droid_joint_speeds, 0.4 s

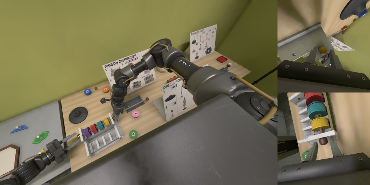R joints 79 12 -114 97 -44 5 -98, 399 7 102, -26 39 -88, 97 6 -25, 38. L joints 20 69 -76 108 3 18 -7, 378 263 95, 41 -82 -40, 75 5 66, 38. Torso joints 854. Base. Camera 115 -31 738, 51 -25 -83, -44 -90 0

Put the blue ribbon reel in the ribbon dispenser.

[0.03, 0.60, 0.12, 0.85, 0.19, -0.51, 0.11, 0.44, 0.20, 0.39, 0.16, 0.36, -0.25, -0.07, 0.14, 0.61, -0.001, 0.000, 0.000, 0.000]
